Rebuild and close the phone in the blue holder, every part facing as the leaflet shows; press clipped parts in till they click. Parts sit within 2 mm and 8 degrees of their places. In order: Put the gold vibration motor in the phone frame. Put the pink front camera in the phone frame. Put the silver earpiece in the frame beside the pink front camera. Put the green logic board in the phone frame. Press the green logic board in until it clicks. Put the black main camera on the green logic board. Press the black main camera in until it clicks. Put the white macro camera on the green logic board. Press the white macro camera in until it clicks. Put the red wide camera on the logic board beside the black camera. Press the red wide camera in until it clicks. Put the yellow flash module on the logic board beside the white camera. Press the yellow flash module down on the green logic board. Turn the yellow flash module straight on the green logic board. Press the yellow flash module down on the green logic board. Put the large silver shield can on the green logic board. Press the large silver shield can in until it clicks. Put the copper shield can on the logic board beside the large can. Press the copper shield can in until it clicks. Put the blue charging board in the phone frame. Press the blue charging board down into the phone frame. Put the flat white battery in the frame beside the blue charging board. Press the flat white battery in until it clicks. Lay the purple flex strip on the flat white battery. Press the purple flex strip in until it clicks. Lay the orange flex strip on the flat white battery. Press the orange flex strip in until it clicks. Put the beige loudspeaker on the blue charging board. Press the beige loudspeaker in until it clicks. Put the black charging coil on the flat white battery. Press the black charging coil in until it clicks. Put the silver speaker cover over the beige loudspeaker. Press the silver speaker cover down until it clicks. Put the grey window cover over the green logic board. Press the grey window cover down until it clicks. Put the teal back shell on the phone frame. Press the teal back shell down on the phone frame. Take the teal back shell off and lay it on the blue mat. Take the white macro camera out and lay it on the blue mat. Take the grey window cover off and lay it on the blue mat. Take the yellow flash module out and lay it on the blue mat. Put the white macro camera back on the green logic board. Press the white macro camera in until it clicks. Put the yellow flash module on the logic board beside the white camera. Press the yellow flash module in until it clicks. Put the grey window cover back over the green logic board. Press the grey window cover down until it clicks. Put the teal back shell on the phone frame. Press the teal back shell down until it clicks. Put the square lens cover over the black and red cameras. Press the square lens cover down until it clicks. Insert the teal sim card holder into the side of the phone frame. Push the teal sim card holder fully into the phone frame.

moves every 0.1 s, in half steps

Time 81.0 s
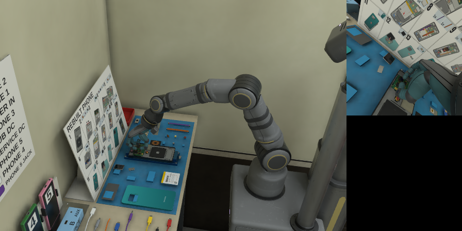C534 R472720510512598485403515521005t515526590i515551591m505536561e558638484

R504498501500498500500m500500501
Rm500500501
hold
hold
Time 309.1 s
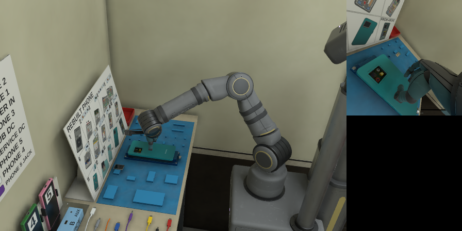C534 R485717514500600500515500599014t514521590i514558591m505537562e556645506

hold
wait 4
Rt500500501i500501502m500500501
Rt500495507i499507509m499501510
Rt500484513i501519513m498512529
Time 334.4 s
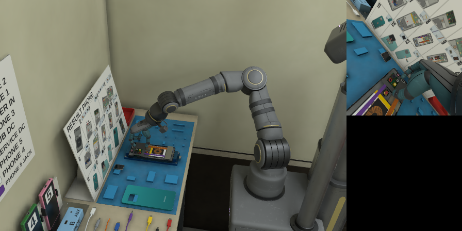C534 R473717515501600500400501505020t513515605i514558604m505536561e574655531

R500506500t500494500i499512501m500500501
R500512500m500500501
R500514500
R500512500
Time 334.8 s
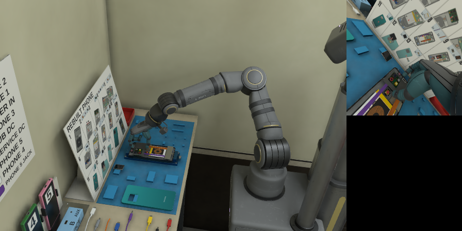C534 R473719515501600500400501505029t513511604i513569605m505536562e574655531

hold
R499504502
hold
hold
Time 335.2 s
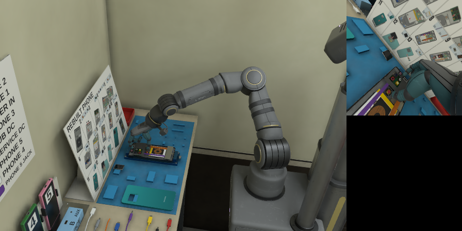C534 R473720515501600500400501505031t513509605i513569605m505536563e574655532

hold
R500504500
R500508500
R499510497
R500508500
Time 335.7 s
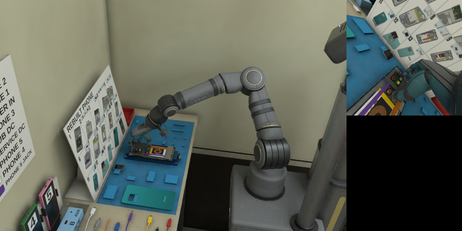C534 R473721515501600501400501505031t513509605i513569605m505536563e574655532

R500506500
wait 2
Rt500504500i500497500
Rt500506500i500495500
hold
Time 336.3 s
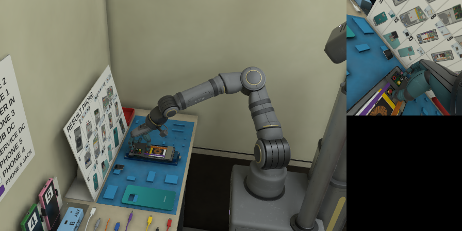C534 R473721515500600500400500505029t513511605i513568605m505536563e574655532

Ri500495500
Rt500505500i500495500
Ri500499500
Ri501500500
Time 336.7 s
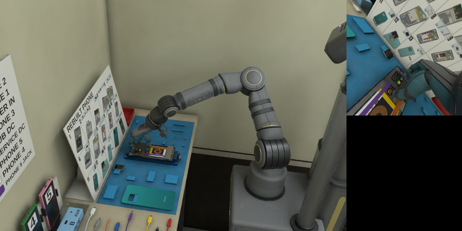C534 R473721515501600501400501505026t513513605i512566606m505536563e573655532

Rt500505500i501500500
hold
Rt501518497i502482497m500500499
Rt503534488i504466488m500500497
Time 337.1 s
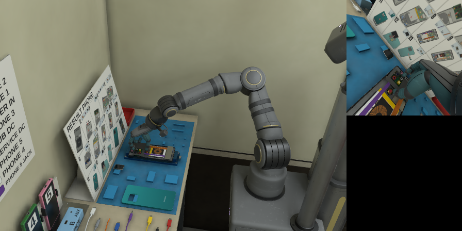C534 R473721515501600501400501505022t513516605i513564605m505536562e573655532

Rt505544478i506456478
R500508500t505540481i506462481m500500497
Rt503530487i503473487m500500497
Rt502521492i502480492
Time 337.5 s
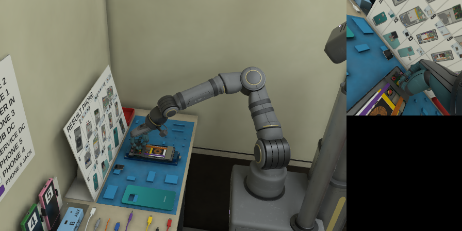C534 R473721515500600500400500505000t514539598i515545601m505536559e573655532

Rt498478506i498516504m500499503
Rt499473507i498520505m500500505
Rt498469506i498522504
R500500500500500500500t498469505i499514502m500501501
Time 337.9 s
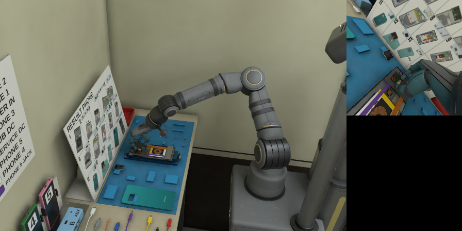C534 R473720514500600500400500505009t513525603i513556605m505536562e573655532

Ri499513502m500501500
Rt499481501i499512501
Rt500504500i499513501
Rt501511500i499513501
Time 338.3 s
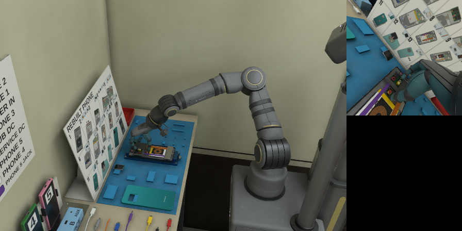C534 R473720514500600500400500505027t512507605i513557605m505537562e574655531

Rt501513499i499514501
Ri498515501
R494508500
R492512499i498516501
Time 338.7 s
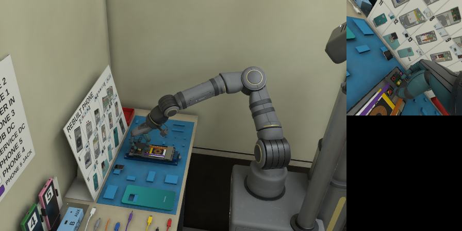C534 R473720514500600500400500505017t513518604i513557605m505537562e574655531

hold
R494510500501500498500i498518501
R494508500i498519501
R494506500i498520501
R494504500i498521501
hold
Ri499522501
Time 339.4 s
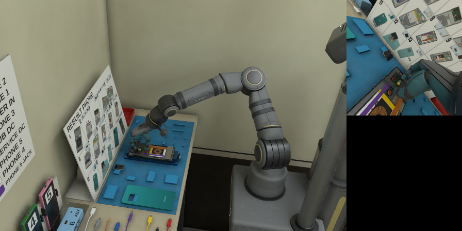C534 R473720514500600501400500505017t513518604i513557605m505537562e573655531

Ri499523501
hold
Ri498524500
R492502499i498525500
R492498499
R492492499i498526499
R491486501i498526499
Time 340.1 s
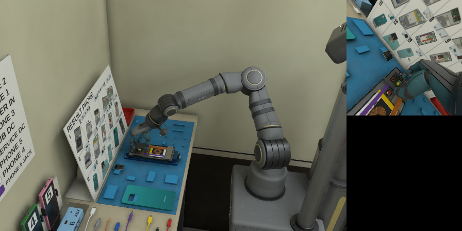C534 R473719514500600501400500505020t513518604i513563606m505537562e573655531

R497484501i500497499
R500484500i501483500
R500490500i501481500
Ri501488500
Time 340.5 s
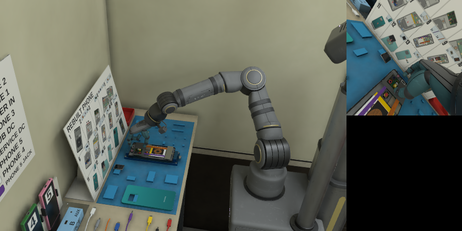C534 R472717514500600501400500505021t513518604i512566605m505537562e573655531

hold
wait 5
R498500499
hold
hold
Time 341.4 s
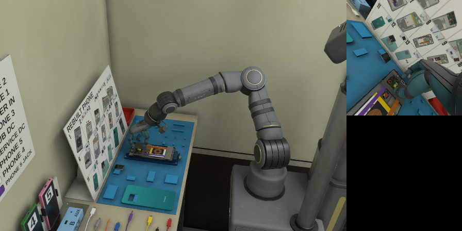C534 R472717514500600501400500505019t513518604i513561605m505537562e573655531

R500500500
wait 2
R500500500
Rt500496501i500506501
Rt500486502i500515501
Rt500477500i500523499
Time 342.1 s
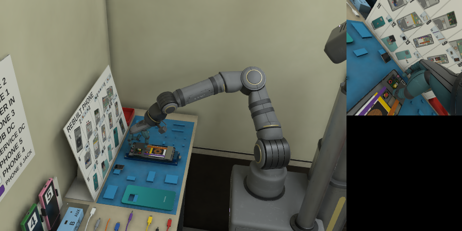C534 R472717514500600501400500505026t513514605i513567606m505537562e573655531

Rt500476498i500522497
hold
Rt500491498
hold
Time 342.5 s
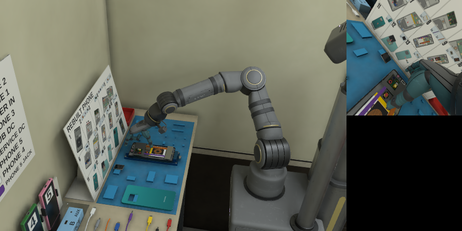C534 R472717514500600501400500505060t513490603i513588604m505537562e573655531

hold
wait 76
R500500500500506500500t500508500i500491499
R500500500500514500500t500512497i500484491
R500500500500526500500t500516490i500483487
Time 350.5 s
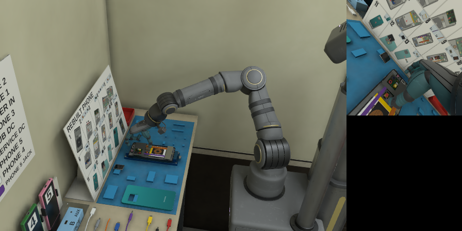C534 R472717514500600501400500510045t513499602i512575600m505537562e573654530

R500498500500534500500t500514488i501488489
R500500500500540500500t500511490i501490495
R500500500500542500500t500511495i501489499
R500500500500542500500t501509498i501488500
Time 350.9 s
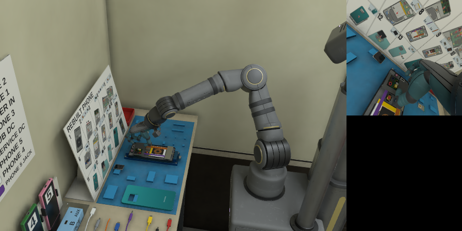C534 R472717514501600500406500534023t513514591i514561592m505537562e572648523

R500500500500542500500t501511499i501489500
R500500500500542500500t502509499i501495500
R500500500500544500500i501497500
R499500502500544500500t500505500
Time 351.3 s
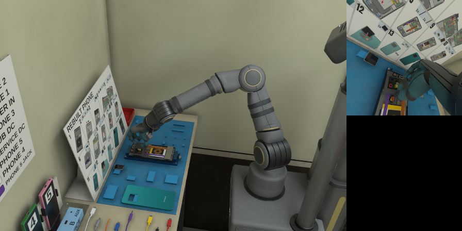C534 R472717514500600500418500557009t515524590i515554592m505537562e568645517

R499500502500542500500t499499499i501493497
R502500501500542500500t499497500i499499500
R502502501500542500500t500501500i500499500
R500502500500542500500t501509497i501493497m500500499
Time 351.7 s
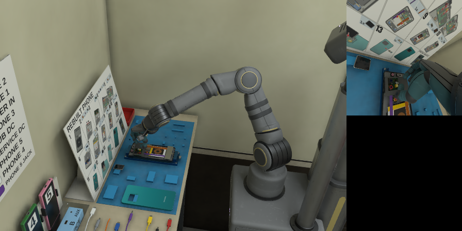C534 R472717514500600499434500575009t514523590i515551591m505537562e564644513

R500502500498542499500t501501500i500501500m500500501
R502502501498544499500t500500501m500500501
R502504501500544500500
R500502500500542500500t500499501
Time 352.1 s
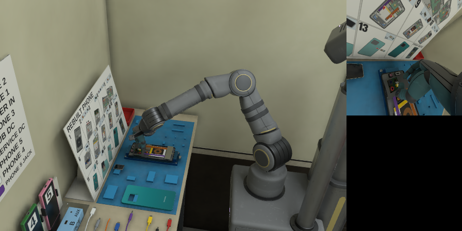C534 R472718514499600499459501591006t515526591i515552591m505537563e559645511

R500504500500542500500
R500504500500542500500
R500504500500542500500
R502506501500542500500
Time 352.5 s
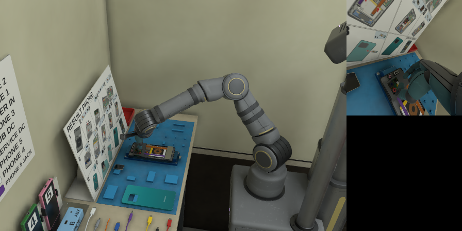C534 R472718514499600498484501599007t515526591i515552591m505537563e553648509

R502506501500542500500
R502508501500538500500
R500508500501532498500
R500508500500522500500
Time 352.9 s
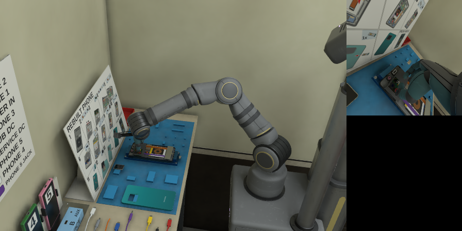C534 R473720514499600499507501600007t515526591i515552591m505537563e548652508

R500508500500514500500
R499506502500508500500
hold
R500500500500502500500
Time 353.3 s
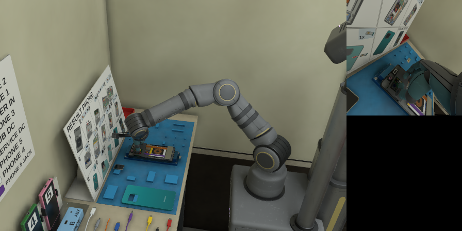C534 R473721514498600499512501599007t515526591i515552591m505537563e546653508

hold
R502500501
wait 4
R497502503500498500500
R494504504500496500500
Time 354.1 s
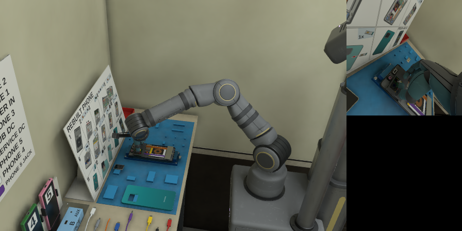C534 R473721514498600499512501599007t515526591i515552591m505537563e546653508

R494506504
R497508501
hold
R500504500
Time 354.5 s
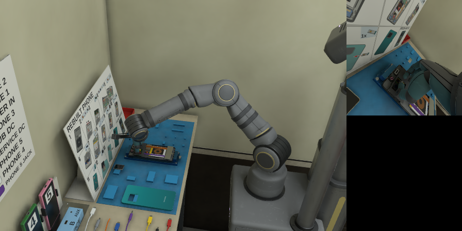C534 R472722514498600499511501599007t515526591i515552591m505537563e546654508

hold
Rt500504500i500498501
Rt500506500i500496501
Ri500495500
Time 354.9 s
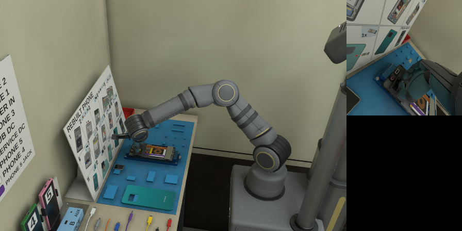C534 R472723514498600499511501599003t515528591i515551592m505537563e545654508

Ri501495500
Rt500503500i501494500
Rt500498499i500499499
R500502500t500501498i500497498m500500498
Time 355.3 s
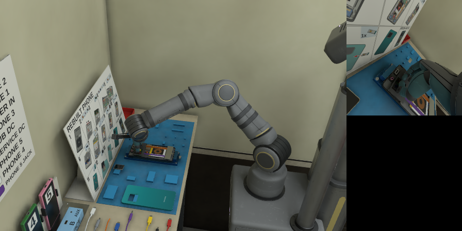C534 R472722515498600499511501599000t515530591i516547593m505537563e546654508

Rt500503497i500497497m500500497
Rt501504498i501497498
R502498501m500500497
R502496501m500500497
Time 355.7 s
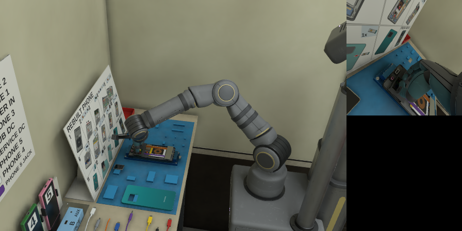C534 R472723514498600499511501599000t515530590i516547591m505537560e545654508

R499492502
R499490502m500500497
R499486502
R500486500
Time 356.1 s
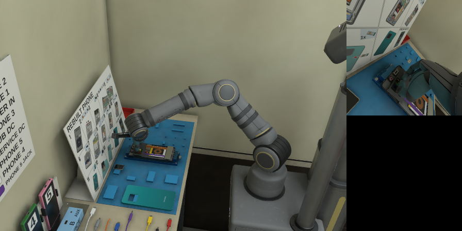C534 R472721515498600499511501599000t515530590i516547591m505537556e546653508

R500488500m500500498
hold
hold
hold
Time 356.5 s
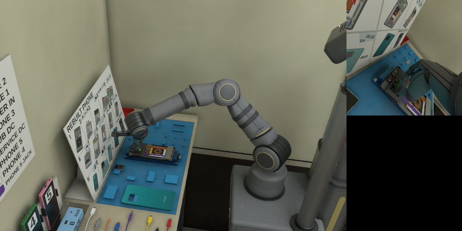C534 R472720514498600499511501599000t515530590i516547591m505537554e546653508

R504500508502498507500
R508500515502498513500
R517500526503496524500
R520500534503496530500
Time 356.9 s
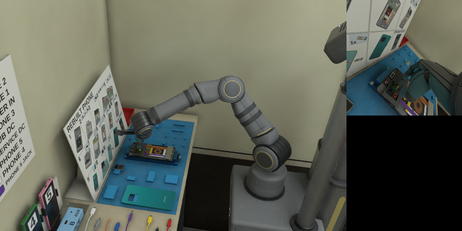C534 R473720517489599500509501600000t515530590i516547591m505537554e550650508

R525502540503494537500
R527504540504494539500
R528506543503494541500e568460493
R528508543501494540500
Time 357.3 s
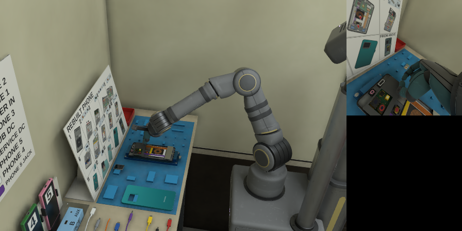C534 R477721525465594502505500600000t515530590i516547591m505537554e562642508

R528510543501494540500
R526512542501494540500
R526516542501494540500
R526520542500494538500
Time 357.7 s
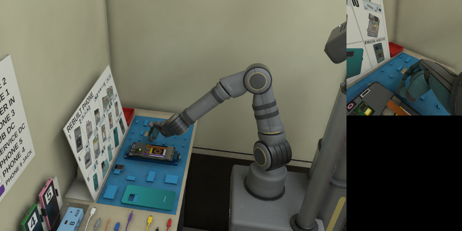C534 R481722531445583501501500600000t515530590i516547591m505537554e571637505

R525524538500496534500
R521526532499496529500
R512526521499496521500
R506522513499498515500
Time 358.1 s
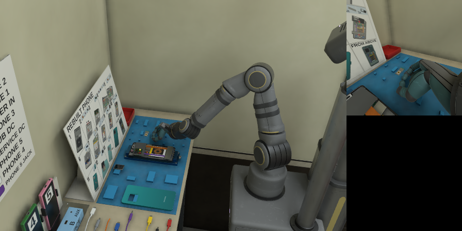C534 R484727538430571498498500600000t515531590i516547591m505537554e573638508

R503516505
R501510503501500504500
hold
R499502502
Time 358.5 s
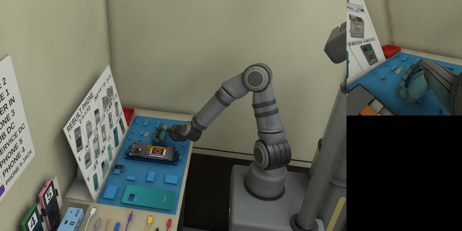C534 R484729538428569498498500600000t515530590i516547591m505537554e572639511

R499502502
hold
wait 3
R500502500
R500504500
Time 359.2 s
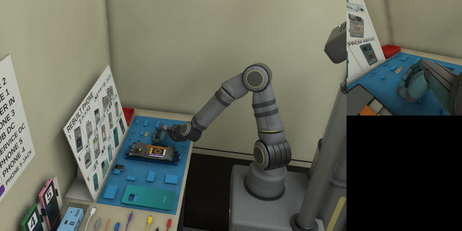C534 R484729538428569499498500600000t515530590i516547591m505537554e572640511

hold
R500504500
hold
R502502501
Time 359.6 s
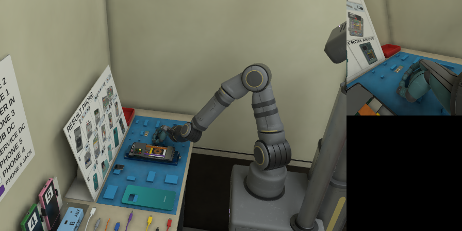C534 R485730538428569499498500600000t515530590i516547591m505537554e572640512

R502502501
R502502501
R502502501
Rt500503499i500497499
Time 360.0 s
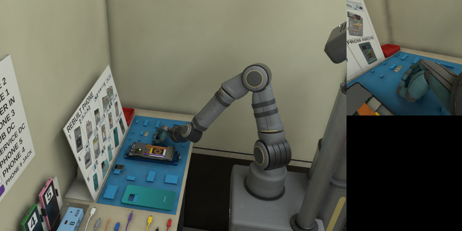C534 R485730538428569498498500600000t515530590i516547591m505537554e572640512

Rt500501500i500499500
Rt500499500i500501500
Rt500498500i500502500
Rt500497500i500503500
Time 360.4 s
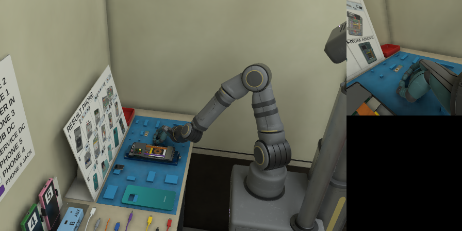C534 R485730538428569498498500600000t515530590i516547591m505537554e572640512

Rt500496500i500506500m500500503
Ri499505500m500500505
Rt499498500m500500505
Rm500500505
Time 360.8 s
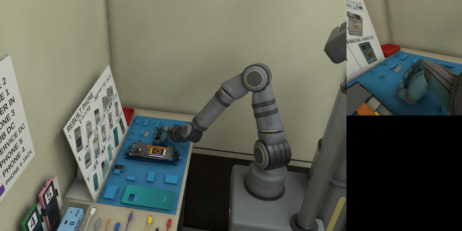C534 R485730538428569498498500600007t515526590i515553592m505537558e572640512

R502496501
R502492501
R504486501m500500501
R504482501499500497500
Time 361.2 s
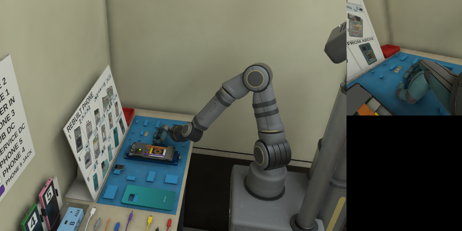C534 R485729538428569498498500600007t514526590i515553592m505537562e573639511

R504482501500500487500
R502482501500500475500m500500501
R500482500500500466500
R498482499499500464500
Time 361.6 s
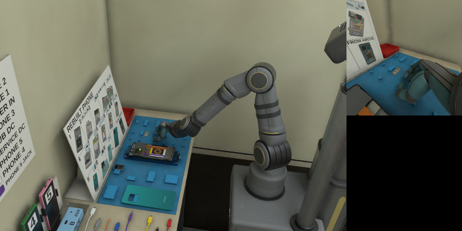C534 R486726538435576499498500600007t514526590i515553592m506537562e573636504

R499482497499500464500
R499484497500500462500
R501484498500500462500
R501488498499500464500
